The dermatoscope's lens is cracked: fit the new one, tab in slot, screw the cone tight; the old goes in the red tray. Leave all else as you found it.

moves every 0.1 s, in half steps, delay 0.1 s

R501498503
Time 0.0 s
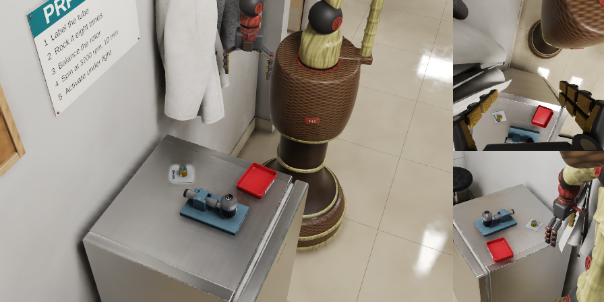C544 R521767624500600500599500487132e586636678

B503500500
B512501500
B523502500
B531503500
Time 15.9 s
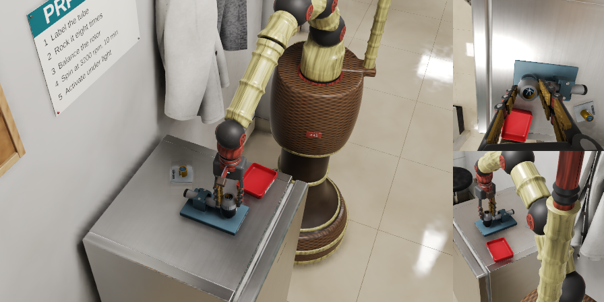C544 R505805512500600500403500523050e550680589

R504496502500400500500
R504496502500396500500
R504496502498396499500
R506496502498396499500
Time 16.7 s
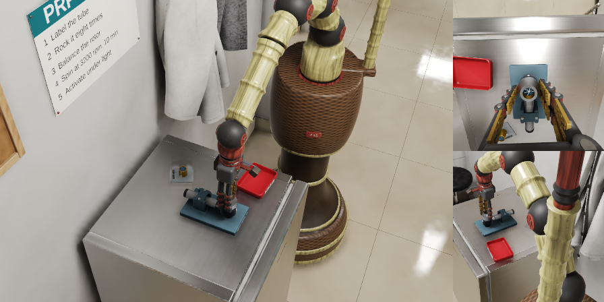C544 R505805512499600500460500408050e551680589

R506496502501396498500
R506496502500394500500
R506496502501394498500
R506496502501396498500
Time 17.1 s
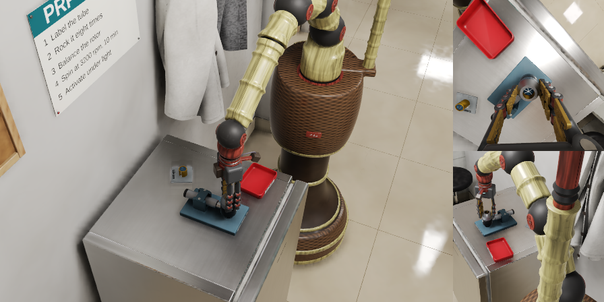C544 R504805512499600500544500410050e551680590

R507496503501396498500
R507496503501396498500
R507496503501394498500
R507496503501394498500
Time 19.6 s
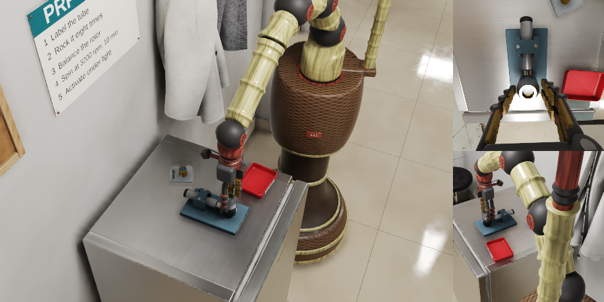C544 R505805512500600500548500587061e551680590

R503496503499604502500
R504496502500602500500
R504496502500602500500
R501496503502604501500
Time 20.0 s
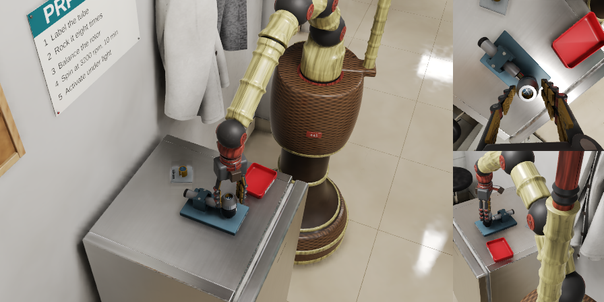C544 R505805512500600500596500529061e551680590

R501496503500604500500
R502496501500604500500
R503496503500604500500
R503496503500602500500
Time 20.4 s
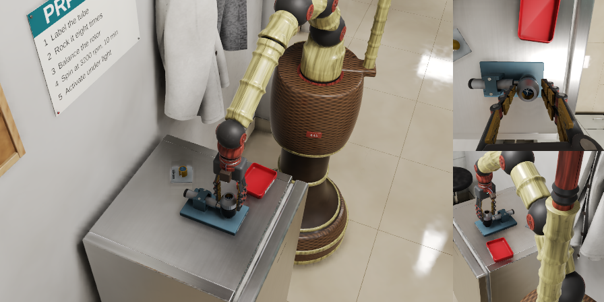C544 R505805512500600500589500454061e551680590

R503496503500602500500
R502496501500604500500
R502496501502604501500
R502496501502602501500
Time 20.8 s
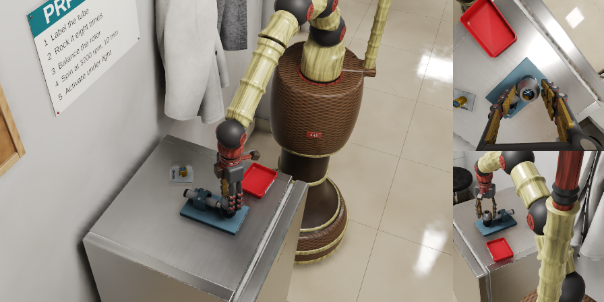C544 R505805512500600500532500405061e551680590

R504496502499602502500
R503496503499604502500
R503496503500604500500
R501496503500602500500
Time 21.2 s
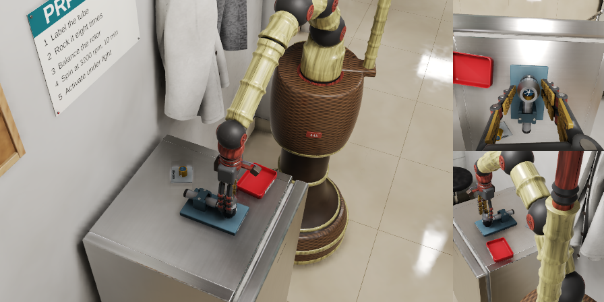C544 R505805512500600500458500409061e551680590

R502496501500602500500
R504496502500604500500
R504496502499604502500
R503496503499602502500
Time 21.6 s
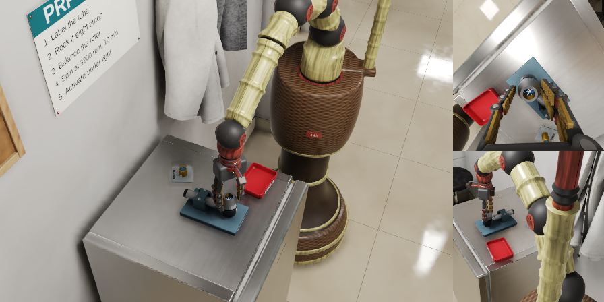C544 R505805512501600500407501464061e551680590

R501496503500596500500
R501496503500560500500
R502496501500522500500
hold
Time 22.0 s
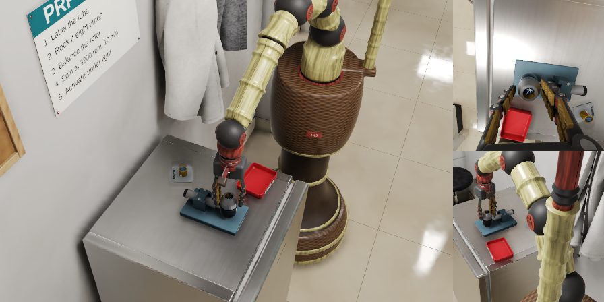C544 R505805512500600500404500527061e551680590

R504496502500500500479
hold
hold
R501496503
hold
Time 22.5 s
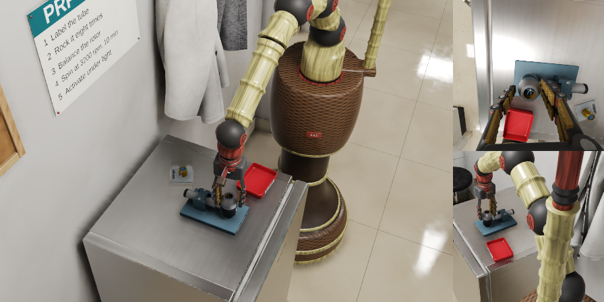C544 R505805512500600500404500529061e551680590

hold
hold
hold
hold
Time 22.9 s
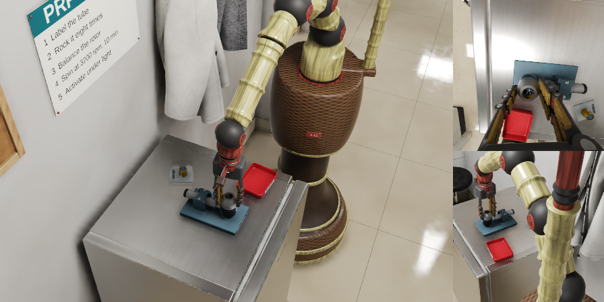C544 R505805512500600500404500529050e551680590

hold
R504496502500492500500
R506496502500458500500
R506496500500420500500
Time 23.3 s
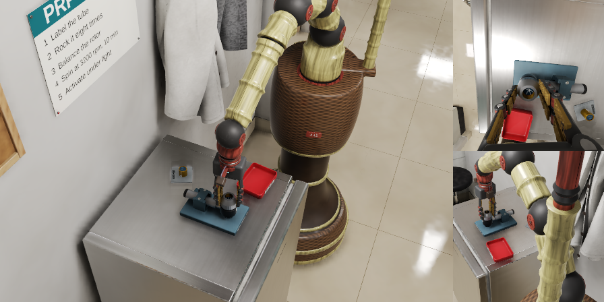C544 R505805512500600500404500527049e551680590

R506496500500400500500
R506496500500394500500
R506496500498394499500
R506496500498396499500
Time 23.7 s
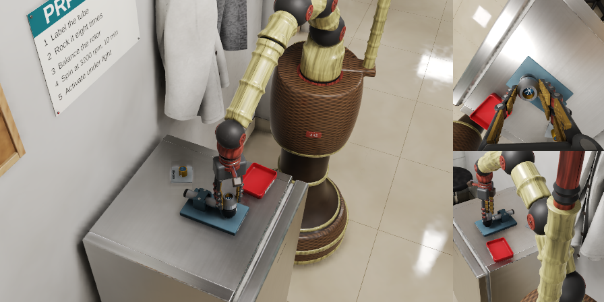C544 R505805512500600500408500462049e551680590

R506496500500396500500
R506496500500394500500
R506496502499394497500
R506496502499396497500
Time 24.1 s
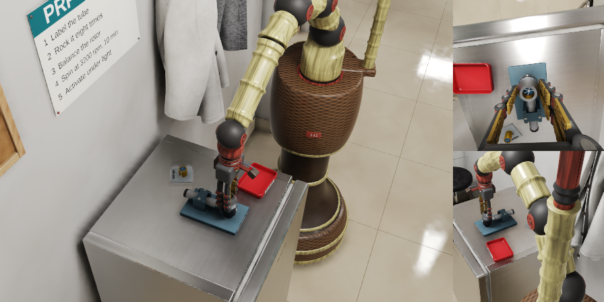C544 R504805512499600500460500408049e551680590

R507496503501396498500
R507496503501394498500
R507496503501394498500
R507496503501396498500
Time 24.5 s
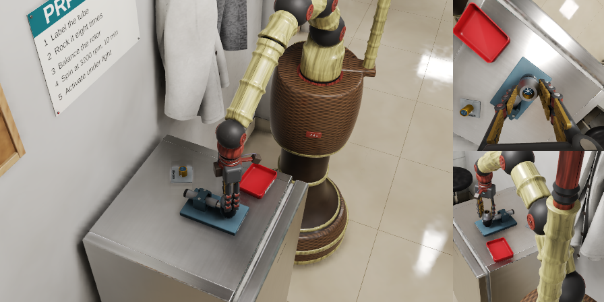C544 R504805512499600500526500403049e551680590

R507496503501396498500
R507496503501396498500
R507496503501394498500
R505496504501394498500
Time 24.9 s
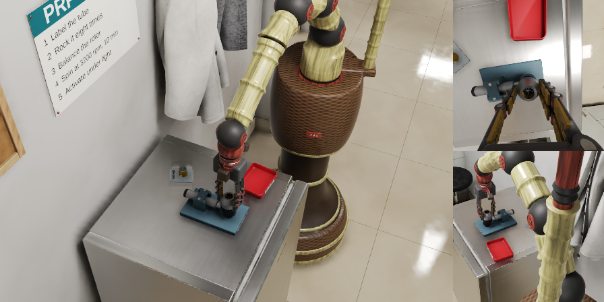C544 R505805512499600500590501457049e551680590

R505496504501396498500
R505496504501396498500
R505496504501396498500
R505496504501394498500
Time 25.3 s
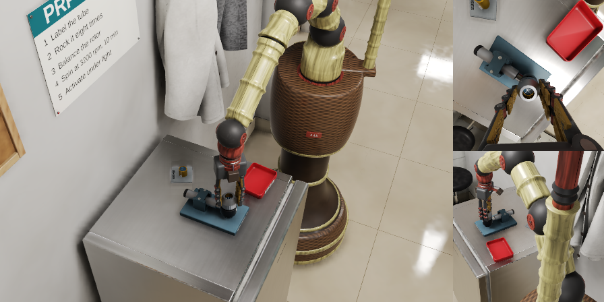C544 R505805512500600499595501532049e551680590

R505496504501394498500
R505496504501396498500
R506496502501396498500
R504496502501402498511
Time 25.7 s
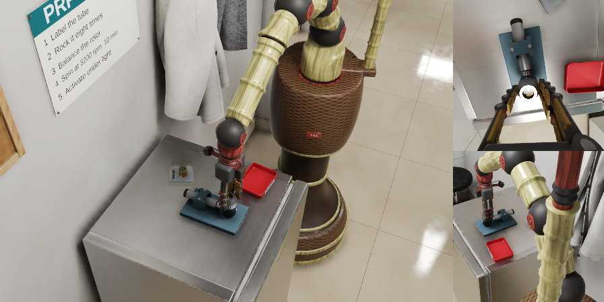C544 R505805512500600499546501589049e551680590

R504496502500438500500
R504496502502476501500
hold
Re492500488
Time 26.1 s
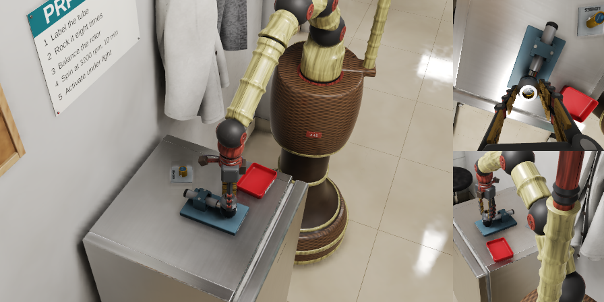C544 R505805512500600500501500600051e551680590

hold
hold
hold
hold
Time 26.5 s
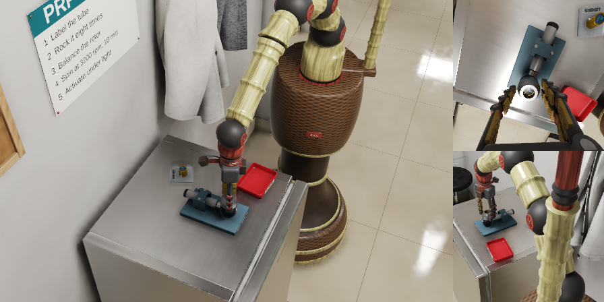C544 R505805512500600500501500600060e551679589

R503496503500542500500
R503496503500586500500
R503496503500604500500
R502496501500604500500
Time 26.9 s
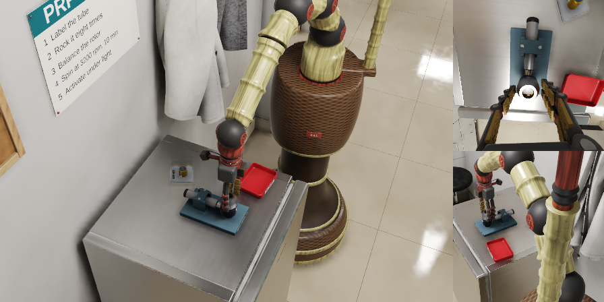C544 R505805512500600500540500592060e551679589

R502496501500602500500
R501498503500602500500
R503498503500604500500
R503496503502604501500
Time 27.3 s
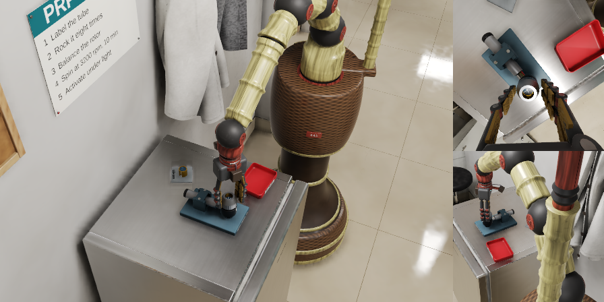C544 R505805512500600500592500538060e550679589

R504494502501602503500
R502496501499602502500
R503496503500604500500
R501496503500604500500
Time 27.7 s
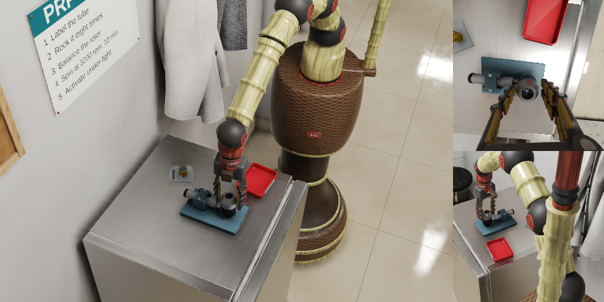C544 R505805512500600500593500463060e551679590

R502496501500602500500
R504496502500602500500
R503496503500604500500
R503496503500604500500
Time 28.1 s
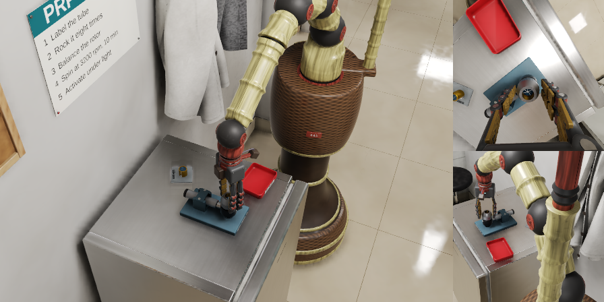C544 R505805512500600500550500414060e551679589

R501496503500604500500
R502496501502602501500
R502496501502602501500
R504496502499604502500
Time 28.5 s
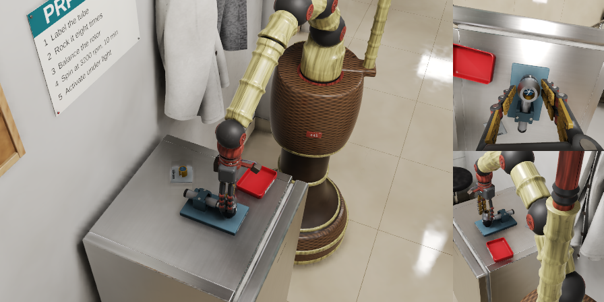C544 R505805512500600501467501406060e551680589

R503496503499604502500
R503496503500602500500
R502496501500602500500
R502496501500604500500
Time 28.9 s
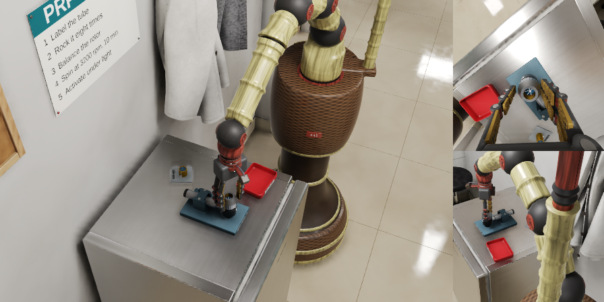C544 R505805512500600500411500455060e551680589

R504496502499604502500
R503496503499596502500
R503496503500560500500
R501496503500522500500
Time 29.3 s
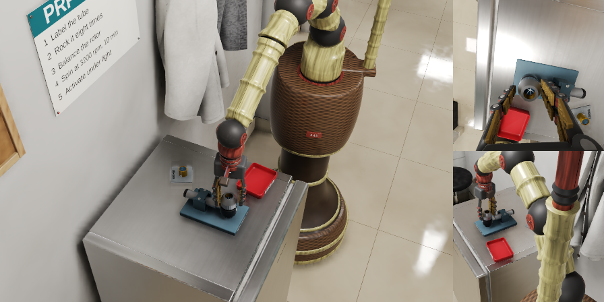C544 R505805512500600500403500525060e551679590

hold
R502496501500500500479
hold
hold
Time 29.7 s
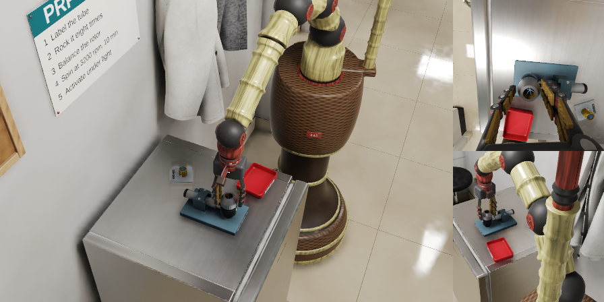C544 R505805512500600500404500529060e551680590

hold
hold
hold
hold
